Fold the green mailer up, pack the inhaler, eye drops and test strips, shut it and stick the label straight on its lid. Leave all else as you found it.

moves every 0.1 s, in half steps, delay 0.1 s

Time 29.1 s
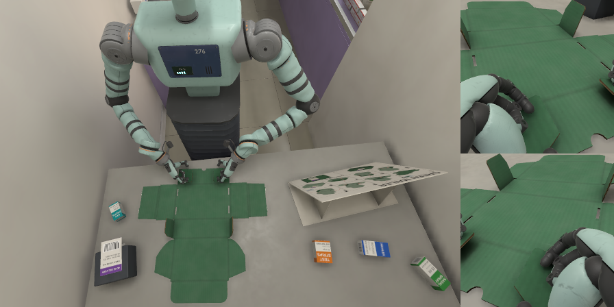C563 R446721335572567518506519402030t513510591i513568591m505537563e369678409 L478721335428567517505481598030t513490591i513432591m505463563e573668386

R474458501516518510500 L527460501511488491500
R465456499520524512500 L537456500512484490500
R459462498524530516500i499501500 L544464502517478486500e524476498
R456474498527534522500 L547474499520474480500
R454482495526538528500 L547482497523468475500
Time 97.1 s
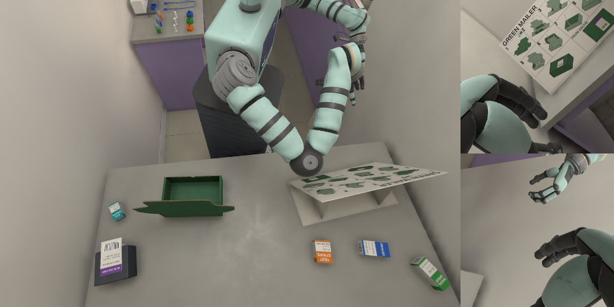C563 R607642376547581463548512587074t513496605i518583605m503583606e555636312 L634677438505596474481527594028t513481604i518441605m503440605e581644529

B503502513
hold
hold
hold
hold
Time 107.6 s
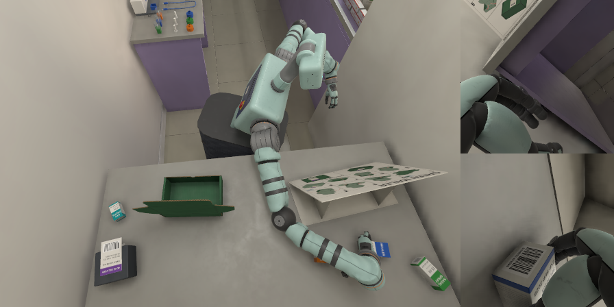C563 R625722255562577484511512599056t513504605i518570605m503574605e543704281 L634743442506596474477526594028t513481604i518441605m503440605e592693538

Rt500504500i500495500m500495500
Rt500499500i500499500m500495500
Rm500495500
Rm500495500
Rm500495500
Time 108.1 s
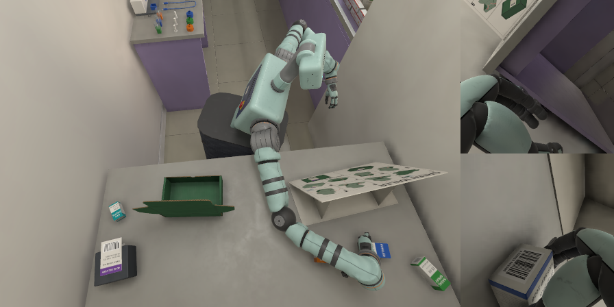C563 R625722255562577484511511599050t513505605i518567605m503567605e543704281 L634743442506596474477526594028t513481604i518441605m503440605e592693538

Rt500501500m501500500
Rt500506500i500497500m500500499
Rt500511500i500494500m500499500
Rt500512499i500493499m500497499
Rm500496499
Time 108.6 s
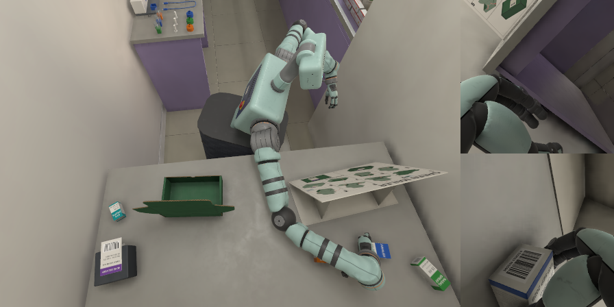C563 R625722255562577484511511599047t513507605i518566605m503566605e543704281 L634743442506596474477526594028t513481604i518441605m503440605e592693538

Rt501511499i499492499m500494499
R497496500
R497488500
R497478503i500492499
R495462504
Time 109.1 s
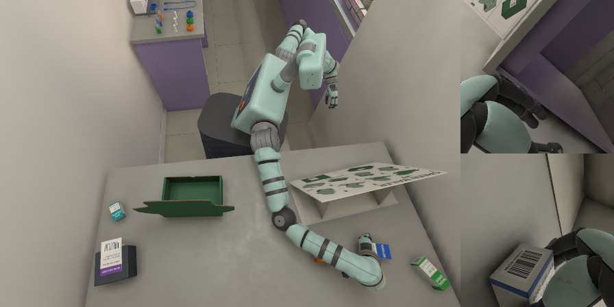C563 R625721255562577484511511599046t513507604i517565605m503565605e543704281 L634743442506596474477526594028t513481604i518441605m503440605e592693538

R491442505
R481430506
R474426506
R464422507
R454418508
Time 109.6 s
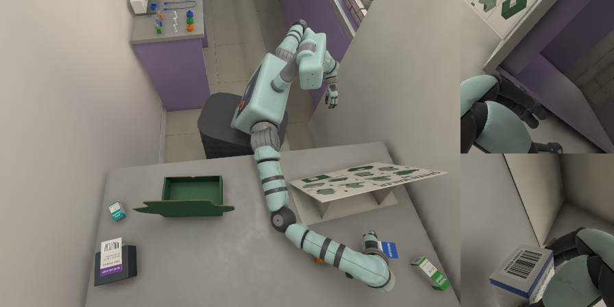C563 R620704256562577484511512599046t513507604i518565605m503565605e541695279 L634743442506596474477526594028t513481604i518441605m503440605e592693538

R441416508
R430412510
R444434508
R474470506t499511499
hold
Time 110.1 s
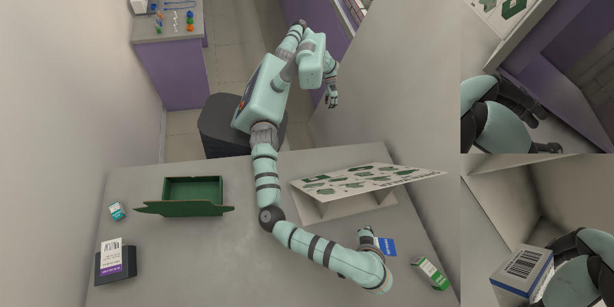C563 R606685258562577484511512599046t513507604i518565605m503565605e529682278 L634743443506596474477526594028t513481604i518441605m503440605e592693538

hold
hold
R494490502 L497492503500500497500
R494478502499500498500e501484502 L497480503e499488498
R494466502e501470504 L497468503499500498500e496480498
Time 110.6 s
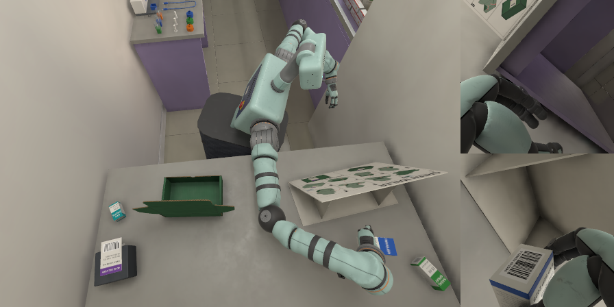C563 R606684258562577484511512599046t512507604i518565605m503565605e529682278 L634742442507596474478526594028t513481604i518441605m503440605e592692538

R491456502e501460504 L495458504e493474498
R493452504e505456506 L495452504e496470498
R497444503499500498500e508450506 L500444503e497460497
R498448501e508452506 L500446503e496464495
R498454501e507454508 L498454501e493472495
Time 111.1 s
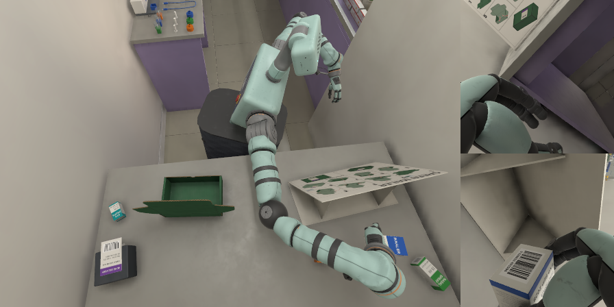C563 R605670258563576484511512599046t512507604i518565605m503565605e528670280 L634729443507596474478527594028t513481604i518441605m503440605e590683538

R497456503e509454508 L497456503e493474495
R498454504500500500500e509454508 L498454501e493472495
R500454503e509452508 L498454501e495468494
R498456501e508452509 L498456501e495468494
R498454501t501512500e508452509 L498454501e495468494
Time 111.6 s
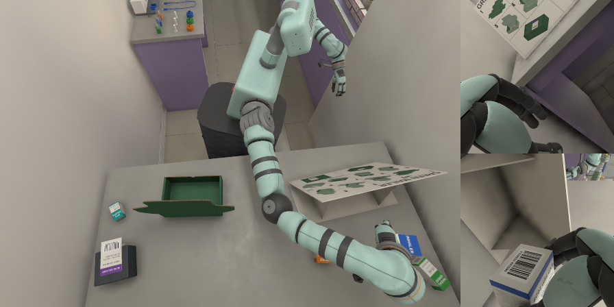C563 R605658258563576484511512599046t512507604i518565605m503565605e529656282 L634717443507596474478527594028t513481604i518441605m503440605e588673537

R498456501e511452509 L498458501e495468494
R500458503e511452509 L498458501e495468494
R500456503e511450509 L500454503e495466494
R498456501e512452511 L500456503e496466493
R498458501498500501500e512450511 L498458501e496466493
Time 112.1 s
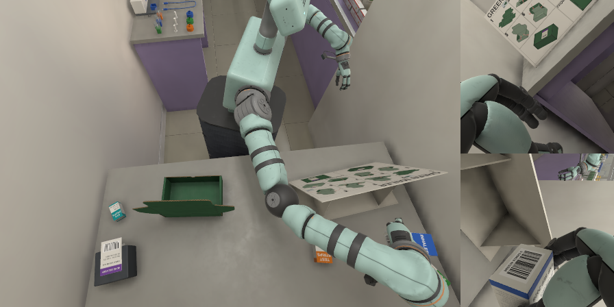C563 R605646258563576484511512599046t513507605i518565605m503565605e531642284 L634705443507596474478527594028t513481604i518441605m503440605e586663536

R501462502e512452511 L498462501e496468493
R501472502501500502500e508460509 L498472501e498474491
R500484503e508476506 L498484501501500502500e499484493
R498492501
hold
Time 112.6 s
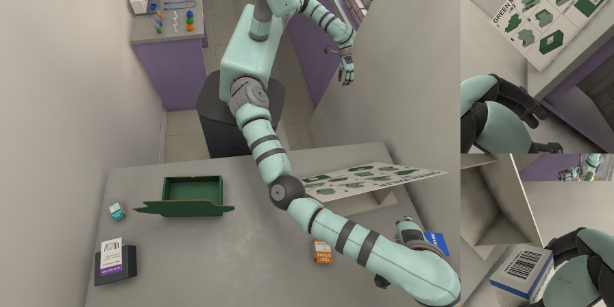C563 R606640258562577485510511599046t513507605i518565605m503565605e532631287 L634698443506596474478526594028t513481604i518441605m503440605e584655534

R498496501
hold
hold
R505488551500508506500 L497496503
R513486602503516513500
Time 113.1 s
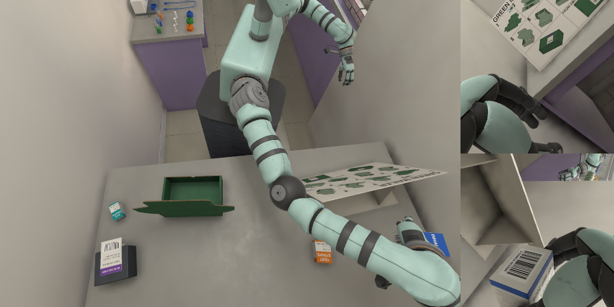C563 R607640261560578483513512598046t513507605i518565605m503565605e530633286 L634698442506597475477526594028t513481604i518441605m503440605e584655534

R516486626505520515500
R517486633505520515500
R515490637505518512500
R510494638504518507500
R505502638501516504500
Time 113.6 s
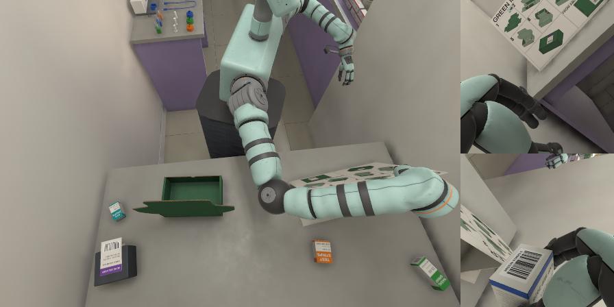C563 R611638297546585474530513595046t513507605i518565605m503565605e525634285 L634698443506596474477526594028t513481604i518441605m503440605e584655534

R501506639501516502500
R498512639502516499500e529506507
R496516637500514497500e543508510
R496518637499512496500e560504517
R496520637498512494500
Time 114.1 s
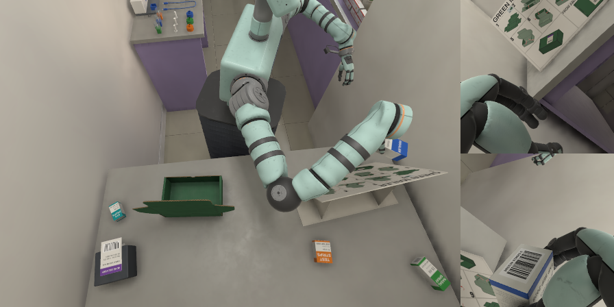C563 R611642330542585467543514589046t513507605i518565605m503565605e531634286 L634698443506596474477526594028t513481604i518441605m503440605e584655534

R495522639498512494500
R495524639498512494500
R495524636499512493500e607494564
R495524636498512491500e611492581
R497526634498512491500e608486595
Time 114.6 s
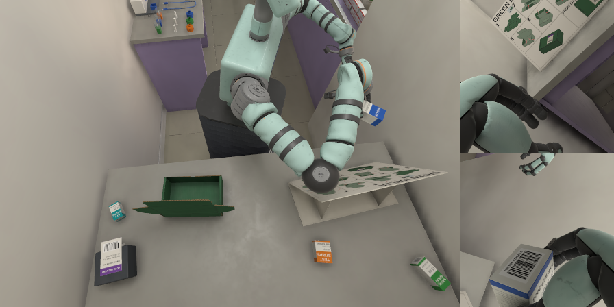C563 R611650367541581458554515583046t513507605i518565605m503565605e555632298 L634698443506596474477526594028t513481604i518441605m503440605e585655534

R496524630498510491500e597480607
R494520613498510491500e578482604
R494516589499508493500
R496508551
R496500514
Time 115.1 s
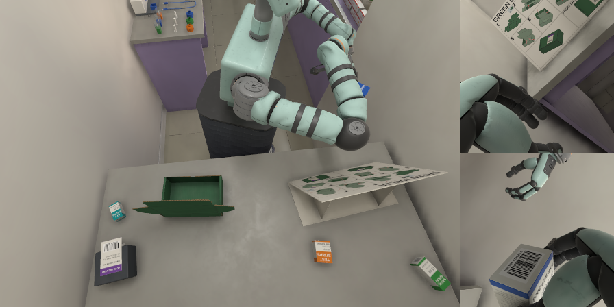C563 R611656397543577452563513577046t513507605i518565605m503565605e580626327 L634698443506596474477526594028t513481604i518441605m503440605e585655534

hold
hold
hold
hold
B499500497
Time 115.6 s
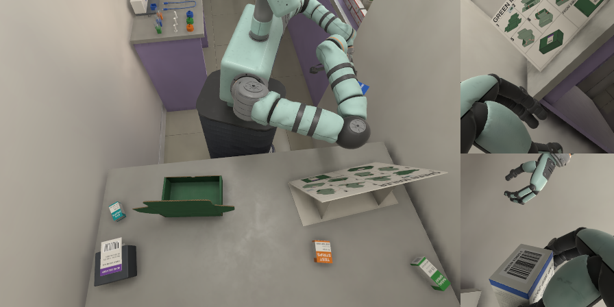C563 R611656397543577453563512577046t513507605i518565605m503565605e580626327 L634698443506596474477526594028t513481604i518441605m503440605e584655534

B497499489
B495498477
B492496465
B490495454
B487495445
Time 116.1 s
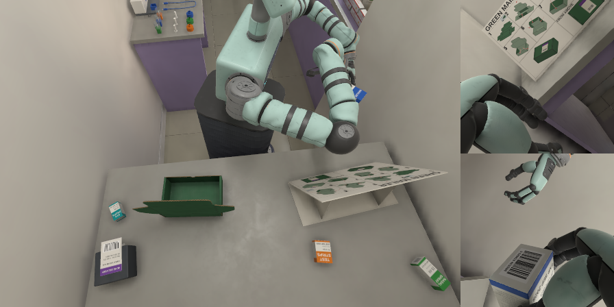C563 R606656389539577449569513572046t513507605i518565605m503565605e571626322 L633698433504596474485526595028t513481604i518441605m503440605e589655529

B485495437
B484494431
B483493427
B483493425
B483494424
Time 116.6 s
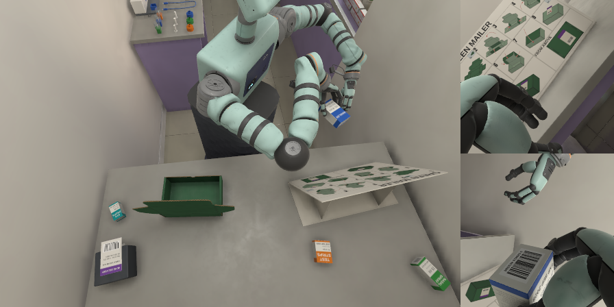C563 R585656367524577441585513552046t513507605i518565605m503565605e537626311 L622698402497596474510526596028t513481604i518441605m503440605e605655507

B483494426
B483494430
B485494436
B487495444
B489496453
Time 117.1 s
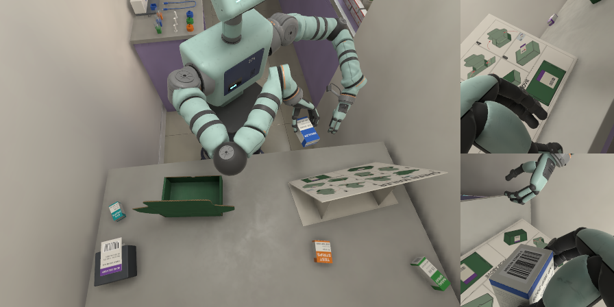C563 R556656349507577437596512525046t513507605i518565605m503565605e490626310 L602698372490596476537526589028t513481604i518441605m503440605e616655475

B491496463
B494497474
B497499486
B500499494
B501497490
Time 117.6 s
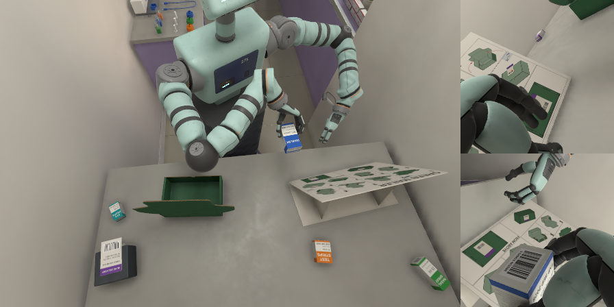C563 R547656345501577436598512517046t513507605i518565605m503565605e478626312 L594698364488596477545526585028t513481604i518441605m503440605e617655465

B501494478
B502492465
B502489455
B502486446
B503483437
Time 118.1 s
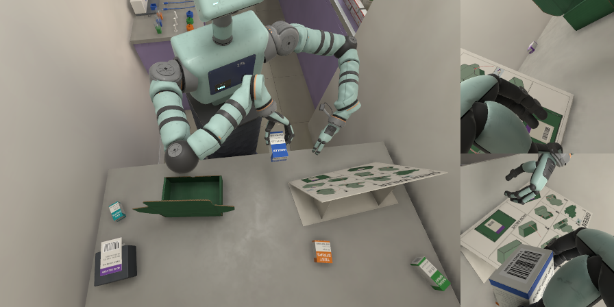C563 R533656335493577437599513505046t513507605i518565605m503565605e463626311 L583698349485596478555526579028t513481604i518441605m503440605e618655450

B503482431
B503481427
B503481425
L497496503 B503481424
B503481426
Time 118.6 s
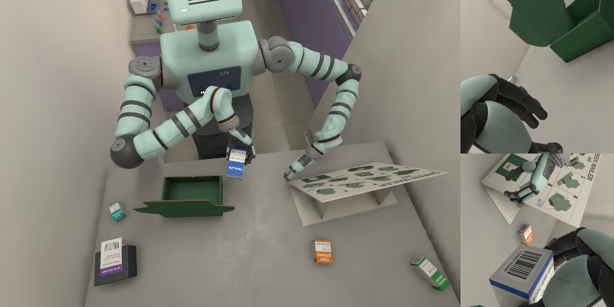C563 R495656320475577442596512475046t513507605i518565605m503565605e418626319 L546698317479596484576526559028t513481604i518441605m503440605e609655400

B503482430
B503483436
B502485443
B502488452
B502491462
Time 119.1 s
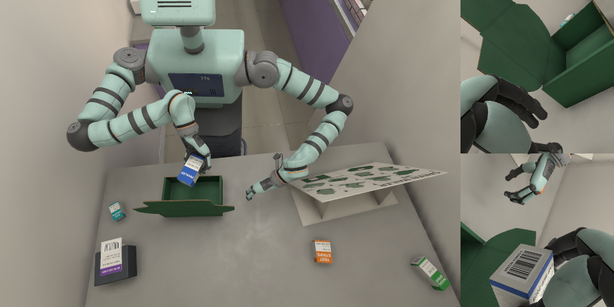C563 R465656316463577449588512455046t513507605i518565605m503565605e392626330 L514698303476597489587526541028t513481604i518441605m503440605e595655372

B501493474
B501496486
hold
hold
hold
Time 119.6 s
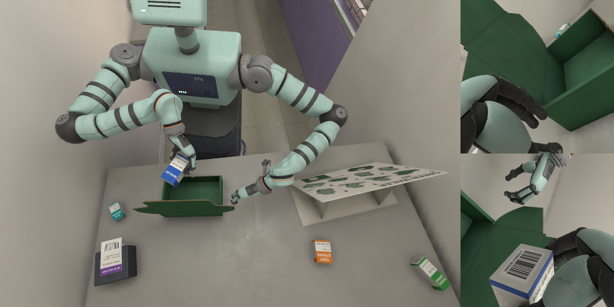C563 R455656316459577451585512449046t513507605i518565605m503565605e382626337 L504698299476596490590526535028t513481604i518441605m503440605e588655361

hold
hold
hold
R494522500506488498500 L530502498496478501500t500506500i500494500m501494500
R492550497510474497500 L562508489493454504500t500511500i500488500m500489500
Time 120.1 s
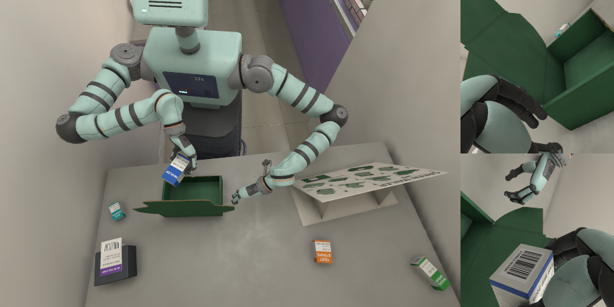C563 R456659316461578451587513452046t513507605i518565605m503565605e380629337 L507699299476596488587527541030t513482604i518440605m503439605e589654364

R490562501510468499500 L566512475491442505500t500516500i500484500m500484500e522494550
R490564506507468502500 L556514460490438506500t500518500i500482500m500482500e502544546
R491568508503468503500 L554514449490434506500t500516500i500484500m500484500e482594547
R492570507501468504500 L557514443491432505500t500511500
R489570493497470503500 L559516439493432504500
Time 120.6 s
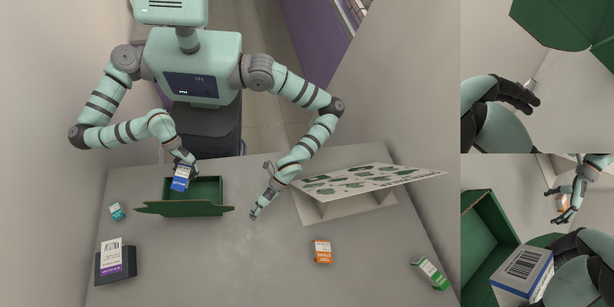C563 R454676316474581447596516478046t513507605i518565605m503565605e372648343 L522703288482594470554535577074t513504604i518416605m503417605e591661374

R485564476493474498500 L559516439493432504500
R484560469492478497500 L557514438495432504500
R487556469493482495500 L559512436495434504500
R488550474493488495500 L560510435498434504500
R492542481493492495500 L562508437500434506500
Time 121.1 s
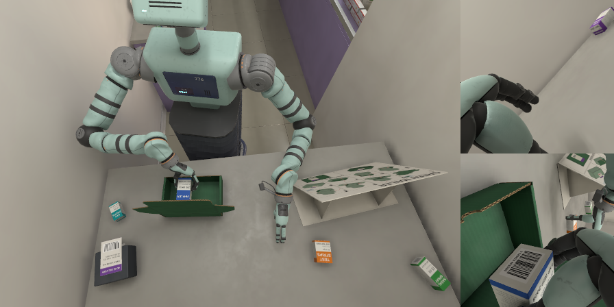C563 R451695308489578438599513499046t513507605i518565605m503565605e364665354 L542708269501592460492540591080t513507604i518414605m503415605e569691374

R496524493 L563502444501434507500
L564498448505432509500
R500498503 L567492456506432510500
L568486463505432512500
L569482473505430515500e442474420
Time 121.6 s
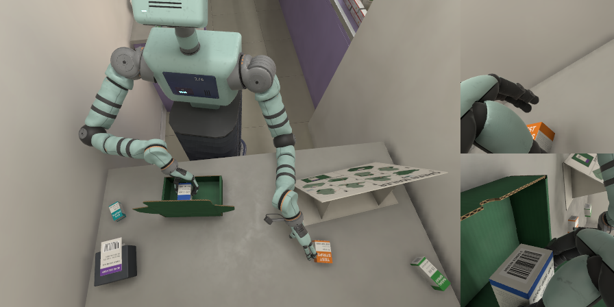C563 R451698307491577437599512501046t513507605i518565605m503565605e364667356 L559708256513594468440533573080t513507604i518414605m503415605e552696360

L568478481507430518500e453460417
L566474488507432518500
L563478494507434518500
L551492495507440515500
L536508499506450510500
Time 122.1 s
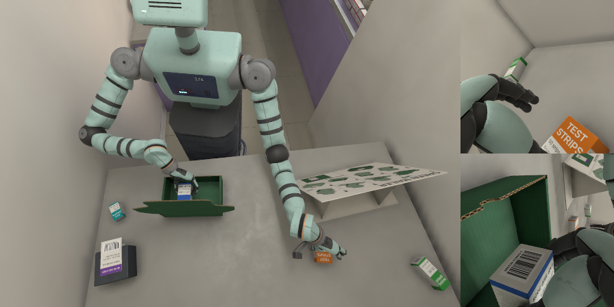C563 R451698307491577437599512501046t513507605i518565605m503565605e364667356 L578704252512598483404516523080t513507604i518414605m503415605e540685339

L517506501502470506500
hold
R498496504500498500500
hold
hold
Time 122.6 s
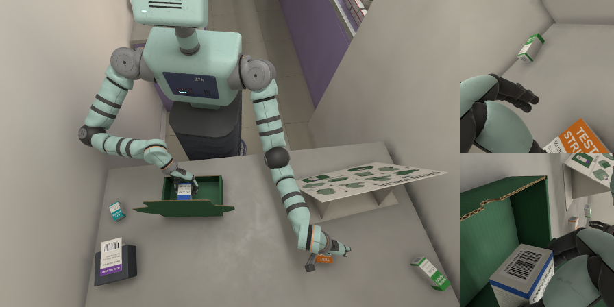C563 R451698307491577437599512501046t513507605i518565605m503565605e363667356 L582706252511599487401512505080t513507604i518414605m503415605e538677332

hold
hold
hold
L498494504
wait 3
R497512500 L494518508500498500500
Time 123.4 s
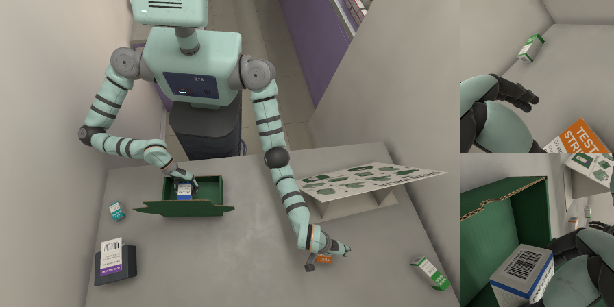C563 R451698307491577437599512502046t513507605i518565605m503565605e363667356 L582706252511599487401512506080t513507604i518414605m503415605e538677332

R493530498 L490542513500496500500
R493552498 L493554511
R497568503 L495556504
R498568504 L498544504
R498556501500502500500 L500524503
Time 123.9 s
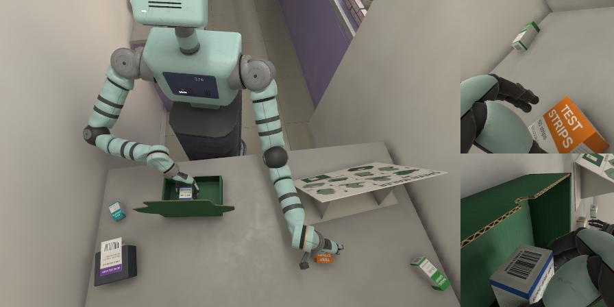C563 R450710306492577437599512502046t513507605i518565605m503565605e364673360 L580717253512599488401512504080t513507604i518414605m503415605e538680334

R500540503 L500510503
R498528504
R500512503
R500502503
hold
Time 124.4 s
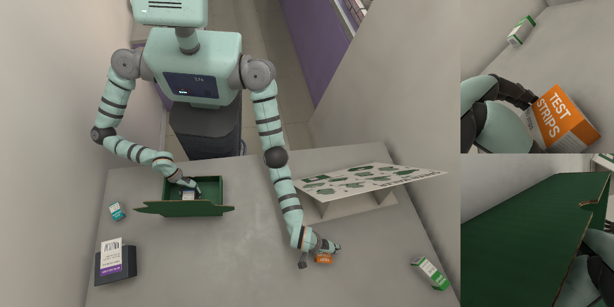C563 R450721306491577437599512501046t513507605i518565605m503565605e366678363 L580721253512599488401512504080t513507604i518414605m503415605e538680334

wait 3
R498496501
hold
R498496501
R498496501
hold
hold
Rt501506500i500496500m500498500 Lt500495500i500506500m500505500
Rt500501500i500499500m500499500
Rt500499500i500501500m500501500 Lt500495500i500505500m500505500
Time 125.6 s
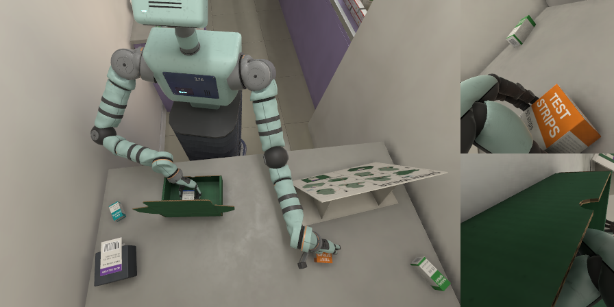C563 R450721306491577437599512501047t513507605i518566605m503565606e365678363 L580721253512599487401512504072t513503605i518419605m503418605e538680334

Rt500498500i500502500m500502500 Lt500496500i500505500m500505500
Rt500498500i500502500m500503500 Lt500495500i500505500m500505500
Rt500497500i500503500m500503500 Li500505500m500505500
Rt500493500i500509500m500510500 Lt500496500i500505500m500505500
Rt500495500i500509500 Lt500495500i500505500m500505500
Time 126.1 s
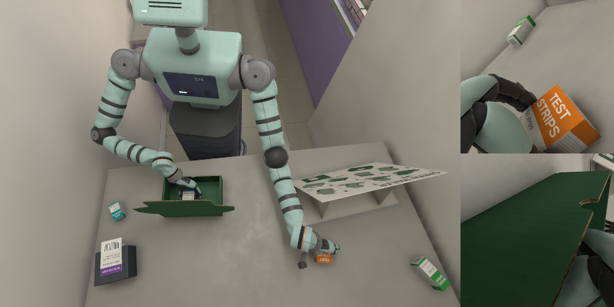C563 R450721306491577437599512501053t513503605i518569605m503569606e365678363 L580721253512599487401512504060t513498605i518425605m503424605e538680334

Rt500499500 Li500505500m500505500
Lt500496500i500505500m500505500
Lt500501500i500499500m500505500
Lt500496500i500502500m500501500
Lt500491500i500504500
Lt500486500i500507500m500501500
R498492501 Lt500488500m500503500
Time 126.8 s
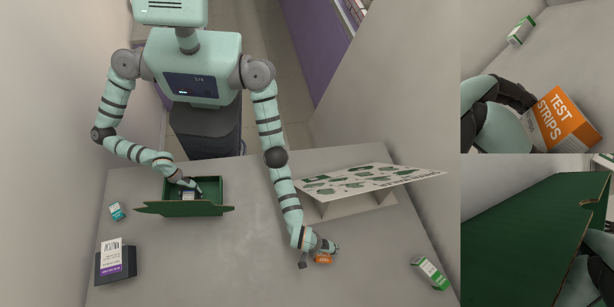C563 R450721306491577437599512501064t513501605i518577605m503577606e365678363 L580721253512599487401512504053t513495605i518429605m503429605e538680334

R500486503 L498494501t500488499i500508499m500505499
R500474503 L498488501t500489499
R498458501 L500478503
R498438501496504498500 L488458510500504500500
R500418503490512498500 L467432520498510501500e488526520
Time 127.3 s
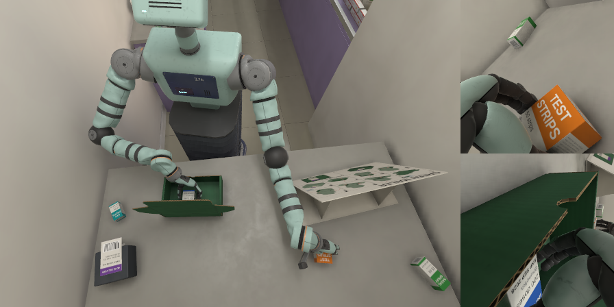C563 R450715306491577437599512501064t513501605i518577605m503577606e365675362 L580719253512599487401512504051t512494604i518430605m503430605e538680334

R503424503479526500500 L442426537497518500500
R504452502463546497500e547568528 L416444556497524500500
R493472501456562495500 L401460566497528503500
R474478504459568495500 L397468567497528503500
R452478502472564498500 L397476567498530501500
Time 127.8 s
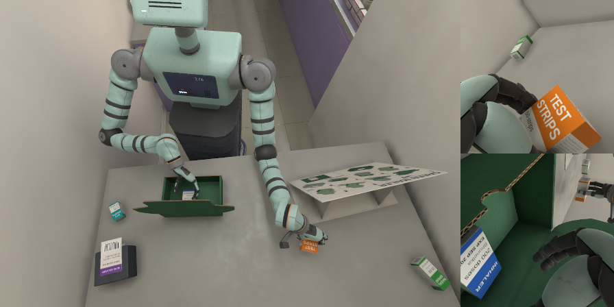C563 R448699305466559427592504460064t513501605i518577605m503577606e376690369 L560704266507598482404511524051t512494604i518430605m503430605e525696349

R428474501489558496500 L397480567500532500500e463536561
R409472499502550493500 L398482569500534500500e495532562
R398472498511540491500 L402486573500536500500t502488500e506530563
R394476496516534489500 L406490572500540500500e511526562
R390480494520530486500 L409494572500546500500e523520557
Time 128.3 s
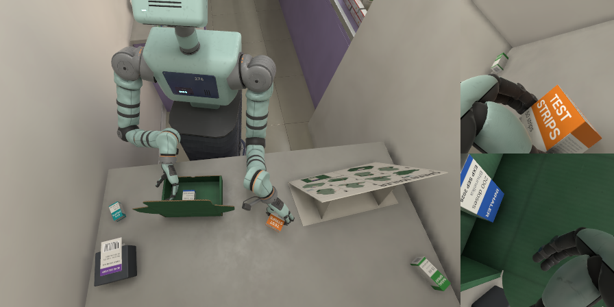C563 R427693305440559446566498425064t513501605i518577605m503577606e380697377 L535699283502598479414513550051t512494604i518430605m503430605e522704364

R387486488521524482500 L411498568502548499500e530516551
R388496483522520476500 L410500561504550499500e537508537
R388508477521516472500 L405498552504550499500e522502523
R393518473518512469500 L397494543504550499500e497502508
R399526471517508467500 L390488531504546499500e477502491
